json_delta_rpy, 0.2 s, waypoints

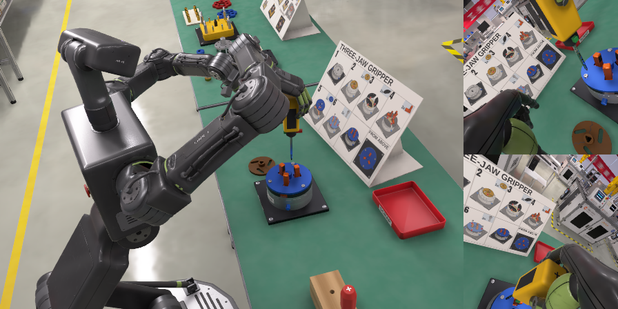R 493 -60 278, -1 -2 -100, 87 -49 0, 35, tips 11 23 124, 21 73 126, 5 74 126, -13 65 121, -28 67 109. L 485 100 151, 1 -1 -100, -87 50 -1, 65, tips 15 7 124, 15 -101 125, 6 -44 74, -10 -40 66, -22 -40 59. Base. Camera -37 -978 1003, 27 73 -63, 89 -44 -12

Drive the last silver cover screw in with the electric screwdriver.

{"right": {"position": {"x": -0.5, "y": 1.5, "z": -1.9}, "rotation": {"roll": 0.6, "pitch": -2.1, "yaw": 0.0}, "grip": 0.21, "thumb": {"thumb_x": 5.4, "thumb_y": 38.5, "thumb_z": -15.4}, "index": {"index_x": -1.1, "index_y": -26.4, "index_z": -8.4}, "middle": {"middle_x": 0.2, "middle_y": -17.0, "middle_z": -6.0}, "ring": {"ring_x": 0.0, "ring_y": 0.1, "ring_z": 0.0}, "little": {"little_x": 0.1, "little_y": 0.7, "little_z": 0.0}}, "left": {"position": {"x": -0.2, "y": -0.3, "z": 0.1}, "thumb": {"thumb_x": 0.1, "thumb_y": 0.8, "thumb_z": 0.0}, "index": {"index_x": 0.0, "index_y": -0.7, "index_z": 0.4}, "middle": {"middle_x": 0.0, "middle_y": -0.1, "middle_z": -0.2}, "ring": {"ring_x": 0.0, "ring_y": 0.1, "ring_z": 0.0}, "little": {"little_x": 0.4, "little_y": -0.1, "little_z": -0.6}}, "base": {"forward": 0.1, "left": 0.0, "turn_left": 0.0}}
